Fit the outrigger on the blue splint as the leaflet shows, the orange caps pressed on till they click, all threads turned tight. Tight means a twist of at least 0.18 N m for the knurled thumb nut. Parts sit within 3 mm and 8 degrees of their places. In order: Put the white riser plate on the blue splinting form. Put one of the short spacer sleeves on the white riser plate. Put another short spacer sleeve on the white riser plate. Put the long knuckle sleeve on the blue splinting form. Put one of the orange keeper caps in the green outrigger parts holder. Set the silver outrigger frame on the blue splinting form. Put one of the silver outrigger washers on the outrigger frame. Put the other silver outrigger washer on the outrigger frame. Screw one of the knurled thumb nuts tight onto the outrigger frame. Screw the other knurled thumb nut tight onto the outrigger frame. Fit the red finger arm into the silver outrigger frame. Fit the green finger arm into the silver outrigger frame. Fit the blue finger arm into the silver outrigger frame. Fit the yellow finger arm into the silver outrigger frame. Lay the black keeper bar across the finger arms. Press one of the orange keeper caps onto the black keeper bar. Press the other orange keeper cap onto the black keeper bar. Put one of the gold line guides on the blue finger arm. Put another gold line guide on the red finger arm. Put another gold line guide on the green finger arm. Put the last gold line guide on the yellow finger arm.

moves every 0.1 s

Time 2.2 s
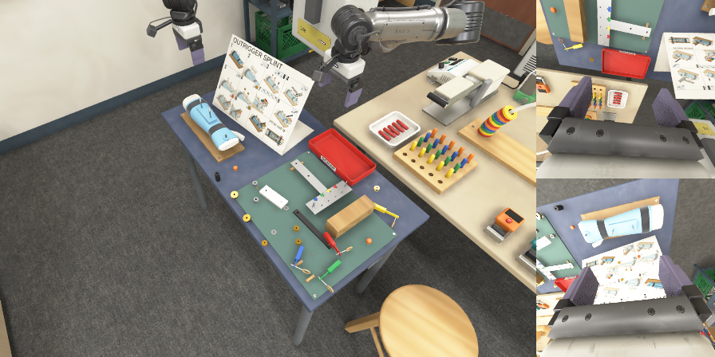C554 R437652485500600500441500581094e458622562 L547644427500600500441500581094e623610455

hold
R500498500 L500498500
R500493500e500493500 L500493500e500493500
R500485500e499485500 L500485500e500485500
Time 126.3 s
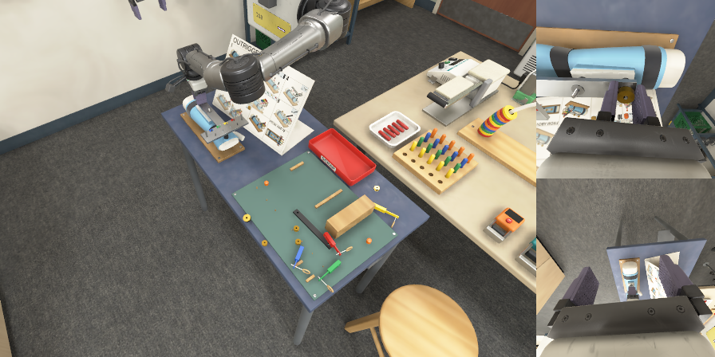C554 R387653554500600500575500566094e395610636 L434703490499600502461498592025e484634428

L501500500500551501500e498493502
L501500500500550501500
L501500500500550501500
L501500500500550501500
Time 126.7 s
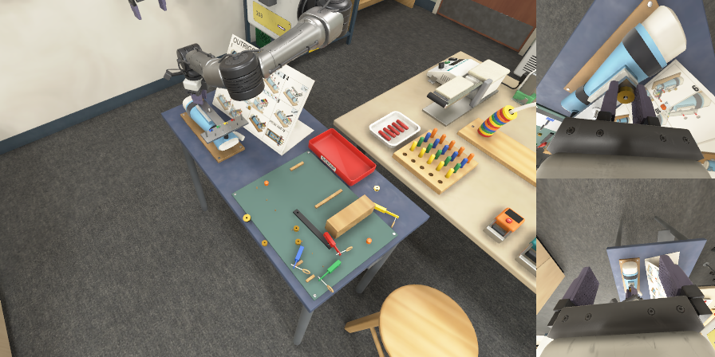C554 R387653554500600500575500566094e395609636 L434703490499600502536498593025e483632429

L501500500500550501500e499494500
L500500500500551501500
L500500501500551501500
L500500501499551501500e498494502
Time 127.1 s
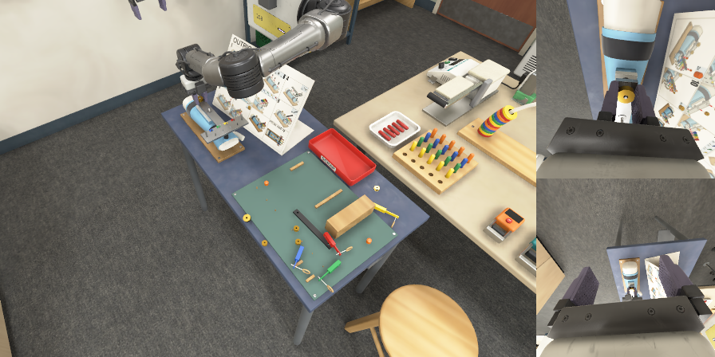C554 R387653554500600500575500566094e395610636 L434703490500600502590499544023e483630429

L500500501499552501500
L500500501500552501500
L501500500500552501500e499495500
L501500500500552502500
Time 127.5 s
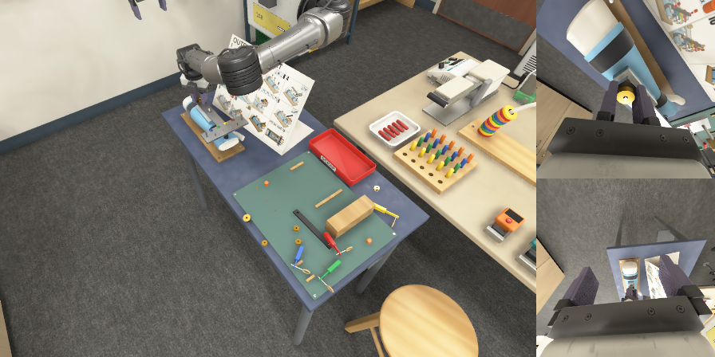C554 R387653554500600500575500566094e395610636 L434703490500600502595501469024e482628430

L501500500500547501500
L501500500500530501500
hold
hold
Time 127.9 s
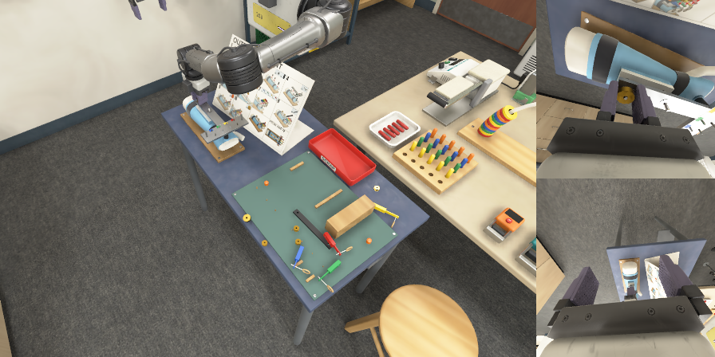C554 R387653554500600500575500566094e395610636 L434703490499600502572502431025e482628430

hold
L500500500500514500500
L500500500500526500500
L500500500500519501500
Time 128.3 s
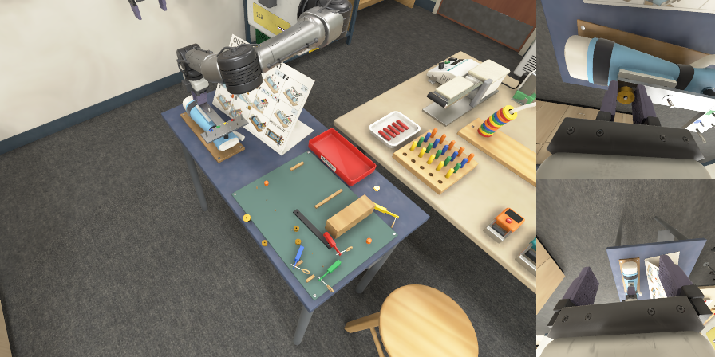C554 R387653554500600500575500566094e395610636 L434703490500600502558502418025e482628430

hold
L500500500500501500500
hold
hold
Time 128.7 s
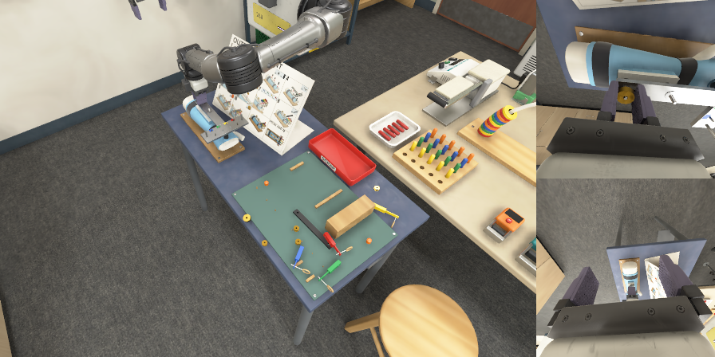C554 R387653554500600500575500566094e395610636 L434703490499600502553502415024e482628430

L500500500500514500500e500496500
L500500500500525501500
L500500500500518501500
hold
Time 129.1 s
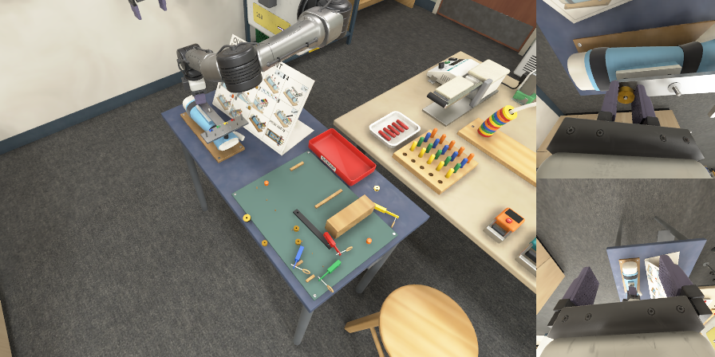C554 R387653554500600500575500566094e395610636 L434703490499600502532502405023e482627430

hold
L501500500500502500513
hold
hold
hold
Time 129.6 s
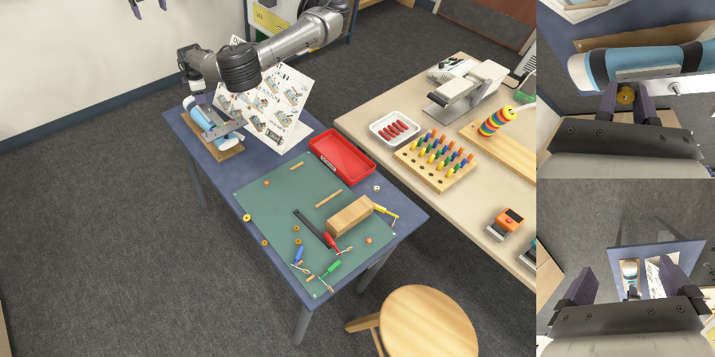C554 R387653554500600500575500566094e395610636 L434703490499600502531502405032e482627430

hold
hold
hold
hold
L501492497500499500500
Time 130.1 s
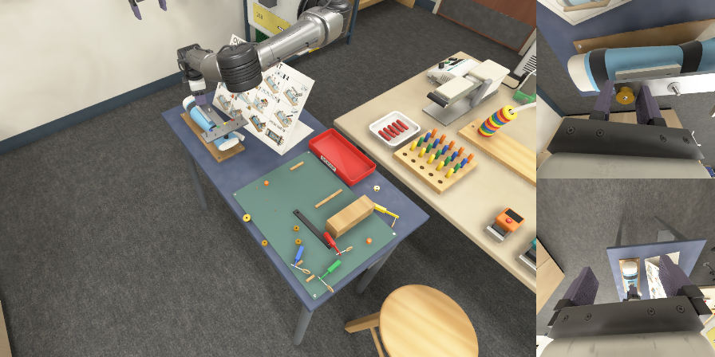C554 R387653554500600500575500566094e395610636 L435703490499600502531502405036e482627430

L502483494500497500500
L504483489499491500500
L506488483499486501500
L508492478499483501500e517490485
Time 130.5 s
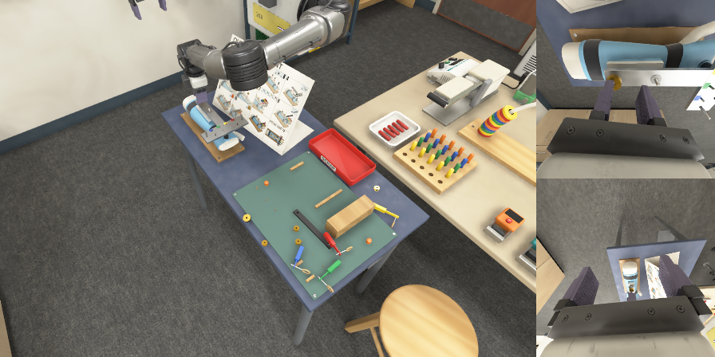C554 R387653554500600500575500566094e395610636 L437697485498600501545502411036e486623426

L510494473498481501500e518489486
L510496473498481501500
L510497474498482500500
L510496475498482500500
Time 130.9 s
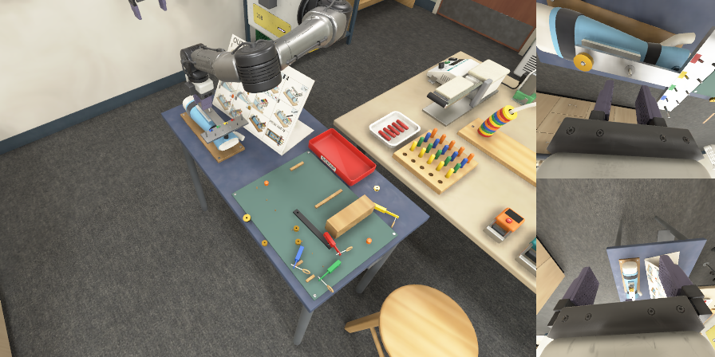C554 R387653554500600500575500566094e395610636 L441695473497600497568500427036e495619420

L510497474498481500500
L510497474498481500500
L511497474498482500500
L510497475498482500500
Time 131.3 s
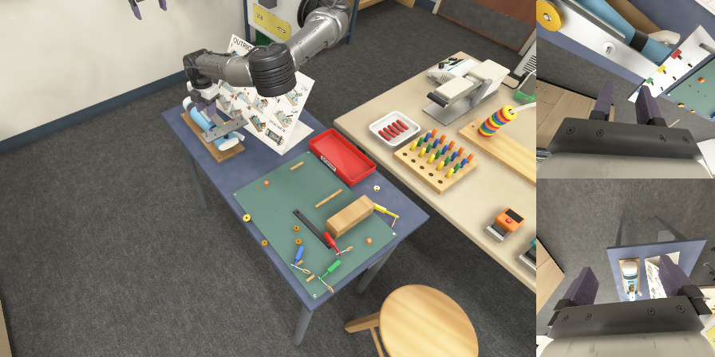C554 R387653554500600500575500566094e395610636 L446693462498600494586498449036e503618415

L510497475498481500500
L510497476498482500500e515494493
L509498478498482499500
L508499479498482499500
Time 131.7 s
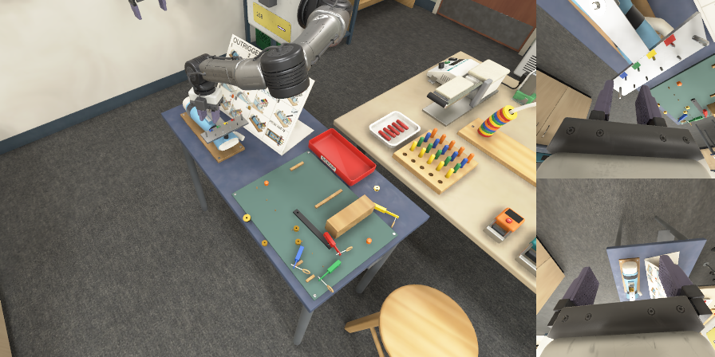C554 R387653554500600500575500566094e395609636 L450692451501600491597497476036e511616411

L508501480498482499500
L509502480498481499500
L509504479498481499500
L509505478498482499500
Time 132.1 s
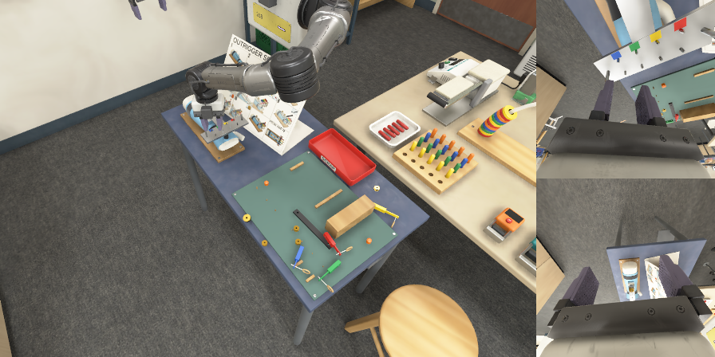C554 R387653554500600500575500566094e395609636 L454693442505599489600495504036e516617409

L510506477499482499500
L510508475499481499500e514502495
L511510474498481499500
L511510473498482499500
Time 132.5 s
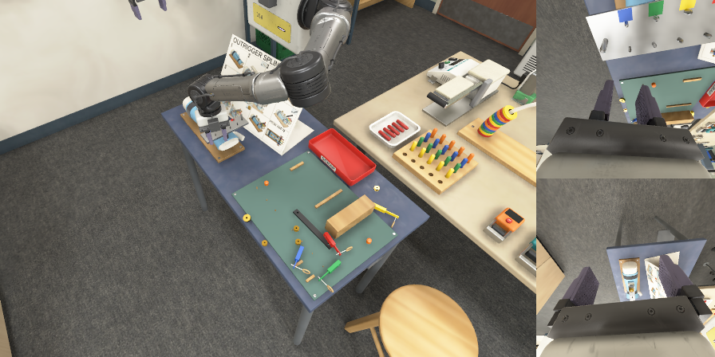C554 R387653554500600500575500566094e395610636 L459697431510599489594494532036e522618407

L512512473499482498500
L512513473499482498500
L512514473499482498500
L511513475499482498500
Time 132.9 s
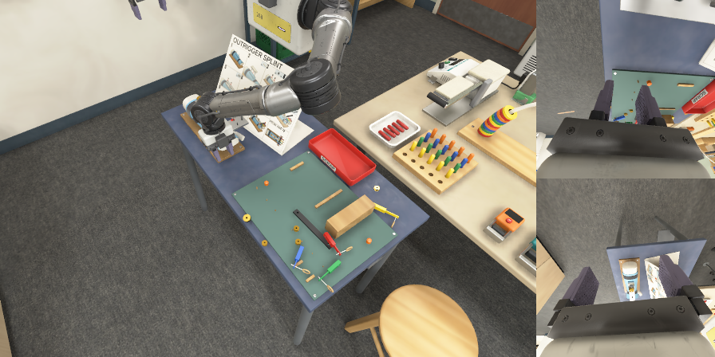C554 R387653554500600500575500566094e395610636 L465703419516598492582492557036e528622405

L510512477499481498500e508503498
L509511478499481499500
L509511477499482499500
L510512478500482498500
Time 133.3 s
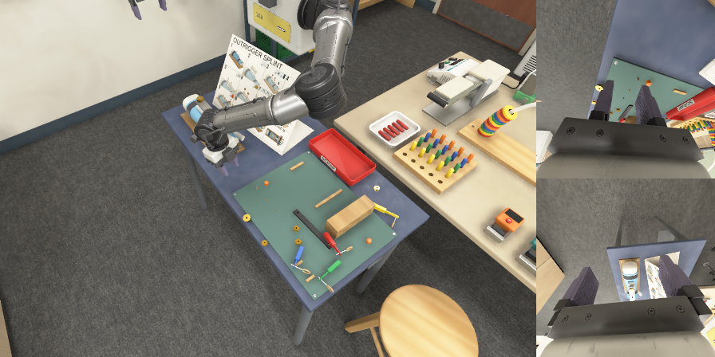C554 R387653554500600500575500566094e395610636 L469708410520598496562491578036e532625404

L510512478500482498500
L509512478500482498500
L509512478500481498500
L509512478500481498500
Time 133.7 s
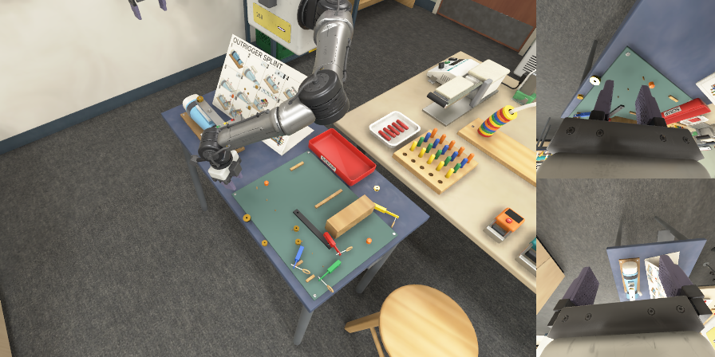C554 R387653554500600500575500566094e395610636 L473713400523597503537489592036e534629404

L509511478500482498500
L509511478500482498500e501507500
L509512479500482499500e501506500
L509512479500482499500e500509500
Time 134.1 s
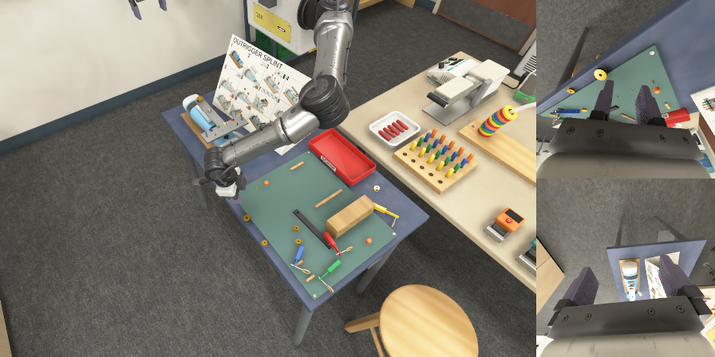C554 R387653554500600500575500566094e395610636 L477719390524597510510488599036e535632404

L510512478501482498500e501510501
L509511479501482498500e498510501
L507510481500483499500
L506508485500487499500
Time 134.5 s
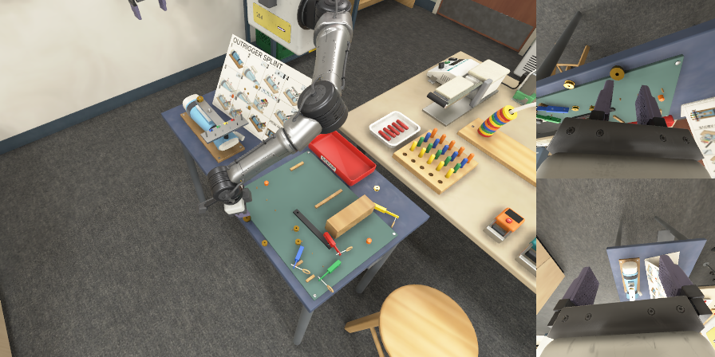C554 R387653554500600500575500566094e395610636 L481723382523596517484487598036e534637404

L504506490501492500500
L502503495500496500500
hold
hold
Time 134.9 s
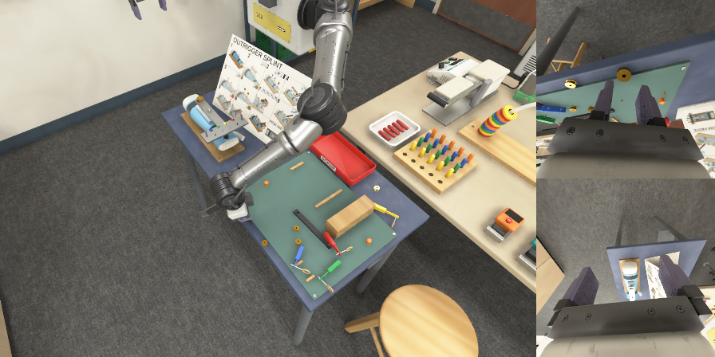C554 R387653554500600500575500566094e395610636 L482724380522596519478486597036e534639404

L500508500499497499500
L500517500498495498500
L501521501498495498500
L502519502498497499500
